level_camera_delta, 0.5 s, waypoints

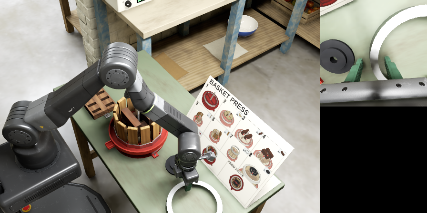R 106 1176 666, 0 100 0, 34 0 -94, 48. Base. Camera 1210, 1 75 66, 100 -1 0

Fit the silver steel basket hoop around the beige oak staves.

R499519500500500500500 B500500500
